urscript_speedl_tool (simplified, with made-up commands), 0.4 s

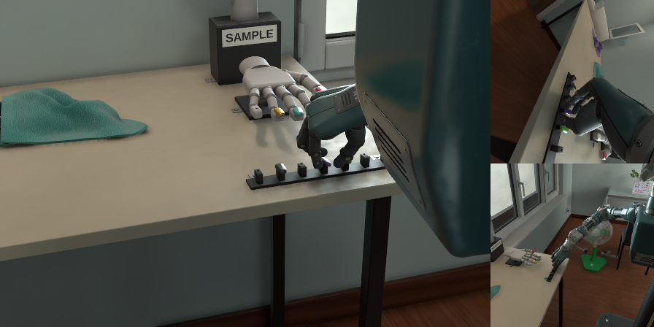R 107 502 986, -12 88 46, -99 -7 -14, 11, tips 20 24 124, 21 54 126, 5 46 118, -9 33 67, -20 34 60. Base. Camera 534, -1 46 89, 100 2 0

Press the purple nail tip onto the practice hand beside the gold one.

speedl(in_tool([0.000, 0.000, 0.000, 0.00, 0.00, 0.00]), a=5)
rq_move(235)
set_thumb([-0.005, 0.012, 0.000])
set_index([0.000, 0.004, -0.001])
set_middle([0.000, 0.000, 0.000])
set_ring([0.000, 0.000, 0.000])
set_little([0.000, 0.000, 0.000])
set_base([0.000, 0.000, 0.000])
